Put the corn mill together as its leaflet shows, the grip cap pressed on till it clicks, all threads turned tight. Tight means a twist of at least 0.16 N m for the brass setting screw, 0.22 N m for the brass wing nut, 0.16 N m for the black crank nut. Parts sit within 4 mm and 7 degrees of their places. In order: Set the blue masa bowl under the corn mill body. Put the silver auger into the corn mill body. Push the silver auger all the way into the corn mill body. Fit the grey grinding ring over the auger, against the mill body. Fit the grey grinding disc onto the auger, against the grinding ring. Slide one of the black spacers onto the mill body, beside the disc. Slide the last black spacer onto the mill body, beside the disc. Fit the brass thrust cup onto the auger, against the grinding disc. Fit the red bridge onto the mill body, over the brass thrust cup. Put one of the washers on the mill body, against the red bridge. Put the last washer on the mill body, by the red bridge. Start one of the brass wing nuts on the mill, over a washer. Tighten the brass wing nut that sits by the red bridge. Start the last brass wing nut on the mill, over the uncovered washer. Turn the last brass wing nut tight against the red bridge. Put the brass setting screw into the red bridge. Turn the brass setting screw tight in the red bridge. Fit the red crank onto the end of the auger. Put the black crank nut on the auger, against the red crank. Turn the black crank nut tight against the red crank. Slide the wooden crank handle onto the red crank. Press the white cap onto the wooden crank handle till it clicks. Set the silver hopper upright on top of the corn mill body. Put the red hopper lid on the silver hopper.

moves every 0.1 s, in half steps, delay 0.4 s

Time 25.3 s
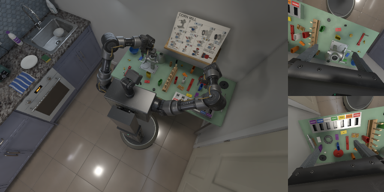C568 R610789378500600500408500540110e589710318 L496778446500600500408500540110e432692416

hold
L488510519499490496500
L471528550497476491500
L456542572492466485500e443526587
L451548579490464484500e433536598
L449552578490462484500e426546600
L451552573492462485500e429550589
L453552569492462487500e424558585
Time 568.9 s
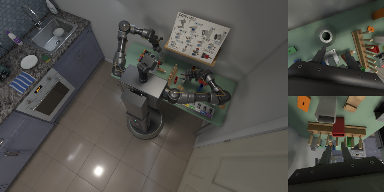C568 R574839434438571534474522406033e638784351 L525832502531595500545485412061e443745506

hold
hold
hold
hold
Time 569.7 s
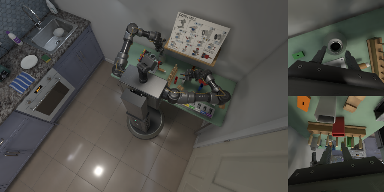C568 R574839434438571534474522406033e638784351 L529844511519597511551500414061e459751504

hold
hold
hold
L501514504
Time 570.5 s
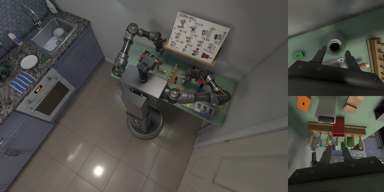C568 R574839434438571534474522406033e638784351 L530844511519597511551500414061e460751504

L504512501
hold
hold
L498500499500502500460
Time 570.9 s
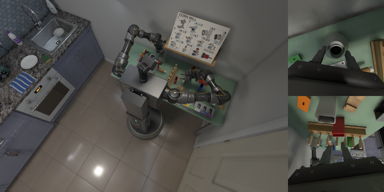C568 R574839434438571534474522406033e638784351 L531852513519597511551500414061e461756505

L497500501500502500460
L500500500500500500460
L500498500500500500460
L500496500500500500490
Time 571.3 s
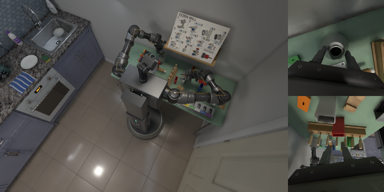C568 R574839434438571534474522406033e638784351 L531852513519597511551500414061e462757505

L500480500500500500490
L500462500500500500490
L500466500
L499482497
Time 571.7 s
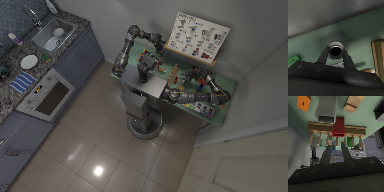C568 R574839434438571534474522406033e638784351 L531853513519597511550500414043e462757505

hold
hold
hold
hold
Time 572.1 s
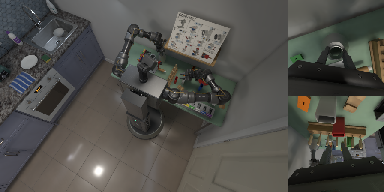C568 R574839434438571534474522406033e638784351 L531848513519598511550500414043e461754504

hold
hold
hold
L498496499
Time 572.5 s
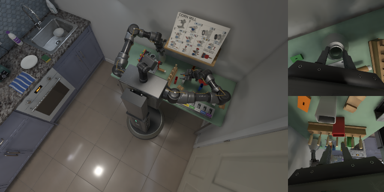C568 R574839434438571534474522406033e638784351 L531848513519598511550500414043e461754504

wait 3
L500486494493496489500
L502478486484494478500e448502517
L502474482480492472500
L502478480476492471500
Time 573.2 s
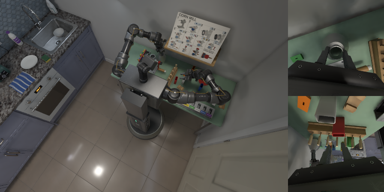C568 R574839434438571534474522406033e638784351 L530847513519598511550500414043e461754504

L505480478476492471500
R499500502 L507480477475492473500
R496498511500506506500 L509478478475492473500
R491494522500510513500 L509478480473492472500
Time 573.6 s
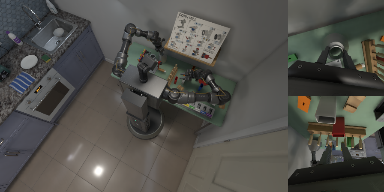C568 R574839434438571534474522406033e638784351 L531844511530595503553486416043e452755507

R489492528501512517500 L508478482473494472500
R488492532500514519500 L508478482471496474500
R484488537499516523500 L512476483471496474500
R480482544500520527500 L514474483470494476500
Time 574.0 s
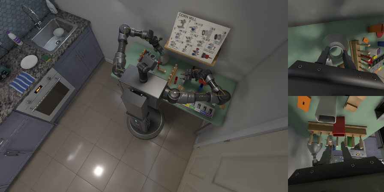C568 R573839435438570535472521406033e638785351 L533841506548587489552462424043e439761511

R474478546498520531500 L514474483470496476500
R474476546498520531493 L513476485470496476500
R474474546498518533500 L514476488470498476500
R473474546500518534492e499516508 L516474490468498475500e484544499
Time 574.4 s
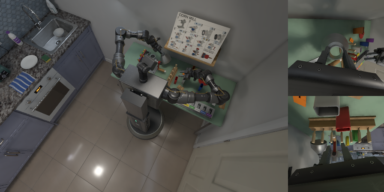C568 R571837441433561541461517410033e638788353 L534837503563573475546439436043e429771514

R473476544499516535500e496526520 L517474493468500477500e488546498
R475478545497514535500 L515476492469500478500e490550497
R473480546497512535500 L517478493469500478500
R469480545498512533500 L518478495469500479500
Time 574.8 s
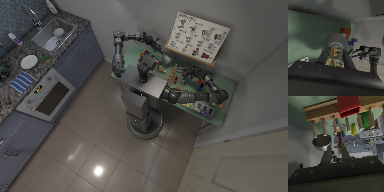C568 R566832451427547550446505416026e638792356 L538832500575556464536420452043e423780514

R463488543496510530500 L511486497479502487500
R458494539498508525500
R471500524500504515500 L501496498499500497500
R487500508500502506500
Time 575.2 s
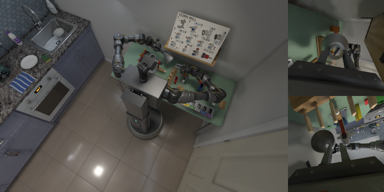C568 R561828460423529557439490422025e637798361 L541827498582534454523407471043e422790514

R500498500
L498498499499500497500
L498498499
hold
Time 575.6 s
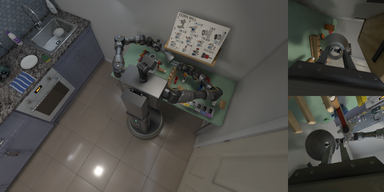C568 R553826468422517560437478425025e634805368 L543826498583526451517404480043e422794513

R489502507
R474506521502500501500
R459510531
R452510537502500501500
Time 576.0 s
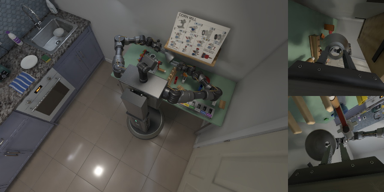C568 R554826468422516561437477426025e634805368 L543826498583525451517404480043e422795513

R460508531
R478504516
R492500504
hold
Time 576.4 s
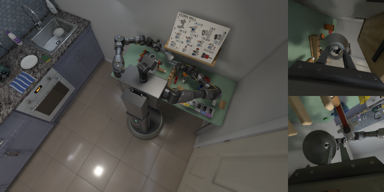C568 R549827472422515561437478425025e633808373 L543826498583525451517404480043e422795513

hold
R498498499500500500476
hold
hold
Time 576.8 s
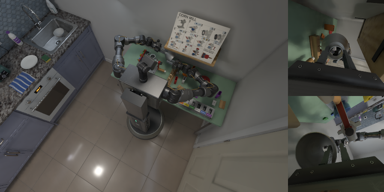C568 R544829476422515561437478425025e631811379 L542826498583525451517404480043e422795513

R501500498
hold
hold
hold
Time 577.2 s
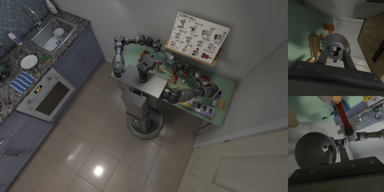C568 R544828476422515561437478425014e631811379 L542826498583525451517404480043e422795513

hold
hold
hold
R499498496
Re504492499
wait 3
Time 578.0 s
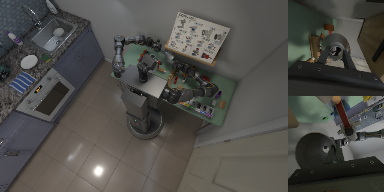C568 R544829476422515561437477425005e631811379 L543826498583525451517404480043e422795513

hold
R501498498 L499498502499500502516
R502496492 L497498503
R512484462501498496500 L484496510
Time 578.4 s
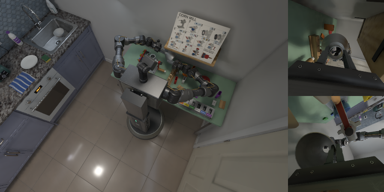C568 R544828476422515561437477426005e631810380 L543826498583525450516403480043e422795513

R520468431499498491500 L470494514
R509462419496492480500 L463488516
R491462424495486471500 L465488516
R480464433495480465500 L477492512
R477466440497478465500
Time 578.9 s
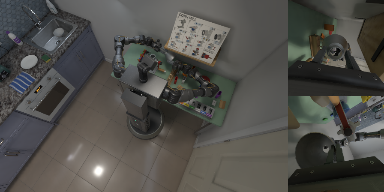C568 R545828473422516560437477425005e632809377 L542826499583525450517404480059e421795513

R477464442500474466500
R479462443502472467500 L501500498
R478460445504472470500e497426522
R476458450507470471500
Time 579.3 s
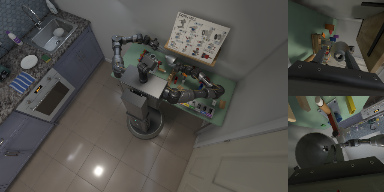C568 R545822459422530555439483423005e636796370 L536824502583525450517404480059e416793513

R474456456509468473500
R475454460511468474500
R476452465512468476500
R476450469515466480500
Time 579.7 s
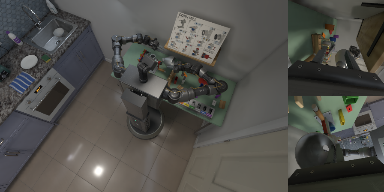C568 R540814447423552538453496412004e636782374 L535824502583525450517404480059e416793513

R478448478515466480500
R477448486517466480500
R476448496517466480500
R476450503518468483500
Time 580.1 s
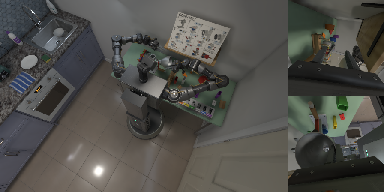C568 R535806438428564525474508404004e634769380 L535824502583525450517404480059e416793513

R479452514518468483500
R481456521520468483500
R482460530520468483500
R483466534520468483500
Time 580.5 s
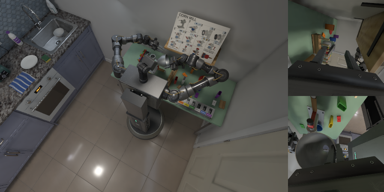C568 R531796435433573514500519402004e629756388 L535824502583525450517404480059e416793513

R483470539520468483500e454446533
R485476541522470484500e455450528
R488478544522470484500e454454525
R488482544522470484500e452458524
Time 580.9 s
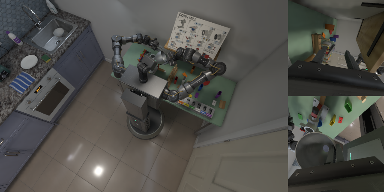C568 R527787439440580509525529408004e621745396 L535824502583525450517404480059e416793513

R490484545522470484500e451458522
R489486547523470482500e450460519
R491490548523470482500e448462519
R491494548523472482500
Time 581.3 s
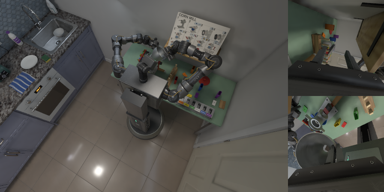C568 R524783447449586508549536421004e610734403 L535824502583525450517404480059e416793513

R492494550523472480500
R493498548523472480500
R493502548523472480500
R493506546523474480500
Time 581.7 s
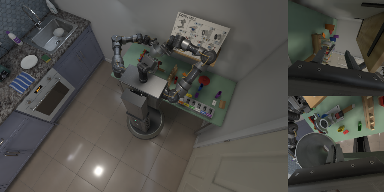C568 R522781457459591510569538439004e599726408 L535824502583525450517404480059e416793513

R493508546522474478500
R495510547522474478500
R497516543523476476500
R497520541523478476500
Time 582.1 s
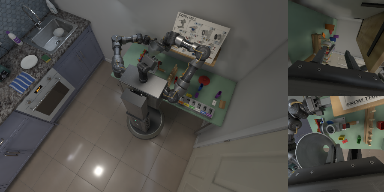C568 R520781467471594517585534460004e588719412 L535824502583525450517404480059e416793513

R497526535521478475500
R499532529521478475500
R501542517519482475500
R501546509518486478500e475502513
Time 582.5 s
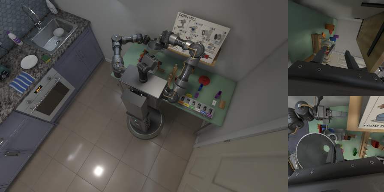C568 R520784477483595527596522481004e578716415 L535824502583525450517404480059e416793513

R501532503510490489500e487502508
Re499502502
hold
hold
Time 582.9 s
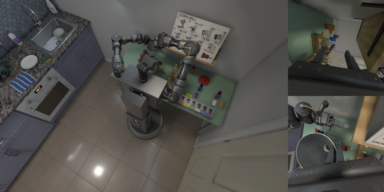C568 R520791483497592539600505497004e570715418 L535824502583525450517404480059e416793513

hold
R497500501501500504500
R494502504502500507500
R497502503
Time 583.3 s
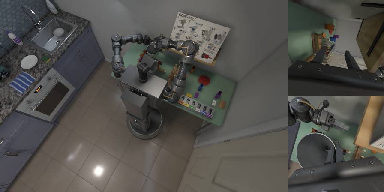C568 R520795484501590543600499502004e568716419 L535824502583525450517404480059e416793513

hold
R501498498501500503500
hold
hold
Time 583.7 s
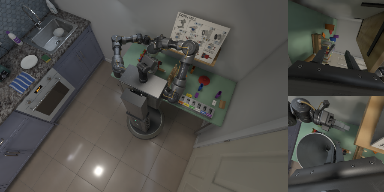C568 R519795484499590543600500502004e569716420 L535824502583525450517404480059e416793513

R497502495
R498506493
R497510495
R499508497
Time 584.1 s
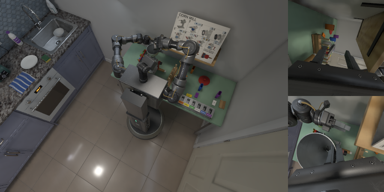C568 R519796484498590544600501502004e570717420 L535824502583525450517404480059e416793513

R499506497
R497504497497498501500
hold
hold
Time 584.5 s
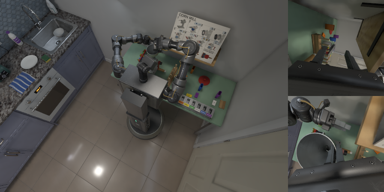C568 R519797484498590544600502502004e570717420 L535824502583525450517404480059e416793513

R496498499494502498500
R494494498489502496500
hold
R498494499
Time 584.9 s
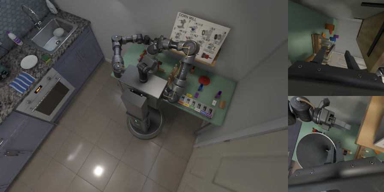C568 R519798483498590544600502502004e570718421 L535824502583525450517404480059e416793513

hold
hold
hold
R498500499
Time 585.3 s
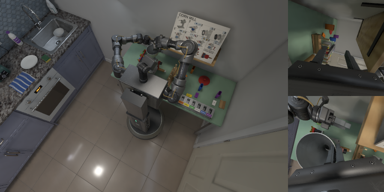C568 R519797483500592539600499501004e567717421 L535824502583525450517404480059e416793513

R498504499499502502500
hold
hold
hold
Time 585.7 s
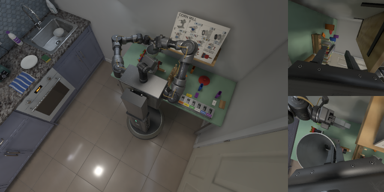C568 R519797483500592539600500501004e567717421 L535824502583525450517404480059e416793513

hold
hold
R501500498
R501504498
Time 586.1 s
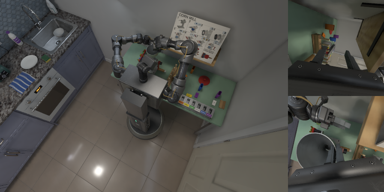C568 R519798483500592538600500500004e567717422 L535824502583525450517404480059e416793513

hold
hold
hold
R499510497
R499522497
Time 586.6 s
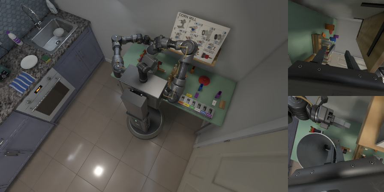C568 R519799483500592539600500500004e567718422 L535824502583525450517404480059e416793513

R500522500
R500512500
R498504499
R499502497
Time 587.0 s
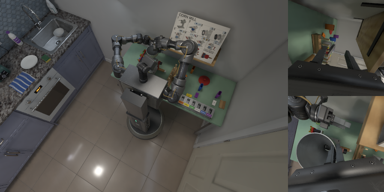C568 R519800483500592539600500500004e568718422 L535824502583525450517404480059e416793513

hold
hold
R498502499500498500511
hold
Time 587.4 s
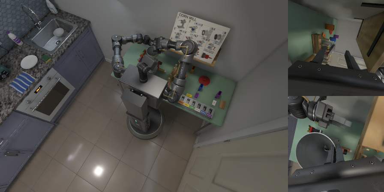C568 R519803483500592538600500500004e568720424 L535824502583525450517404480059e416793513

hold
R498502499
R499496497
R502472488
R504444476
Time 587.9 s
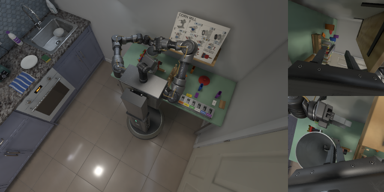C568 R519803483500592538600500501014e568720424 L535824502583525450517404480059e416793513

R507424465503496499500e509452446
R516422457507492498500
R540428448510486495500
R564440439513480494500
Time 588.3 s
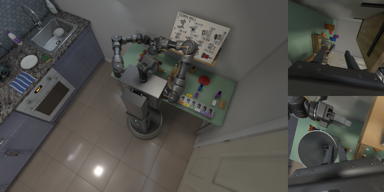C568 R519801483500592539600500501015e568719423 L535824502583525450517404480059e416793513

R584456435513478494500
R590470435512478495500
R593482433510478495500e601512402
R593490433510480495500e598522399
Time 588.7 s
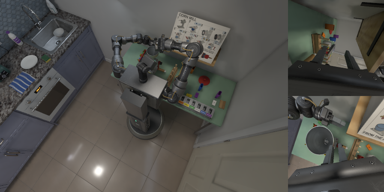C568 R524785473499590544600497508015e573710410 L535824502583525450517404480059e416793513

R593498433508480494500e598536397
R594504436508480494500e598552399
R596512438508480494500e592564397
R595518440508480496503e584576395
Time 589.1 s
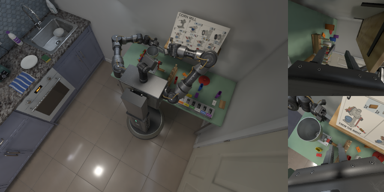C568 R542779459495586551597492523015e593710391 L535824502583525450517404480059e416793513

R595524440505480497500e579588393
R594526442505480497510e567596396
R594532444505480497500e556602398
R595538447505480497508
